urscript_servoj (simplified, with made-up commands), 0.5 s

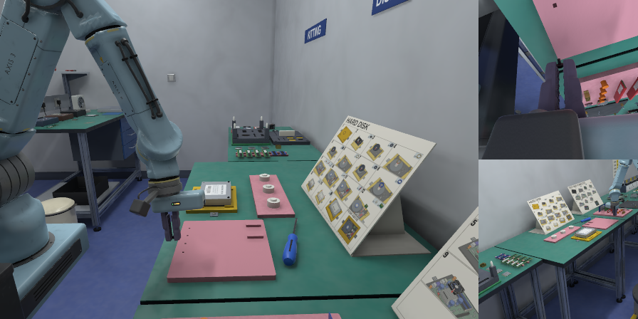R joints 93 23 3 135 -44 23 -55, 21 -370 898, -19 -10 -98, -6 -99 11, 6. Torso joints 505. Base. Camera -508 -496 1219, 96 -3 -29, -3 -100 0
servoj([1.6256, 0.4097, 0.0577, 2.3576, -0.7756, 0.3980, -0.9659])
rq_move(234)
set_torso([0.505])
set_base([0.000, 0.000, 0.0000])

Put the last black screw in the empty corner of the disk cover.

servoj([1.1977, 0.4581, 0.1130, 2.2999, -1.2635, 0.7825, -0.4661])
rq_move(255)
set_torso([0.506])
